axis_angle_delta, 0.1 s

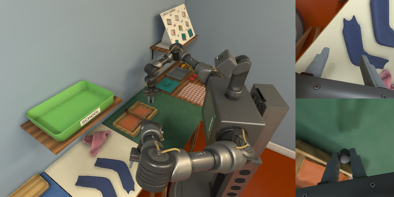R 484 -413 50, 1 0 -100, -96 -29 -1, 21. L 478 229 141, 24 2 -97, 97 7 24, 60. Base. Camera 357 739 991, 10 -78 -62, -99 -12 -1

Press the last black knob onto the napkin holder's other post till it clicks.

right position: 0.1 2.8 4.5; rotation: 0.00 0.00 -1.00 2.5; gripper: 0.1
left position: 0.0 0.0 0.0
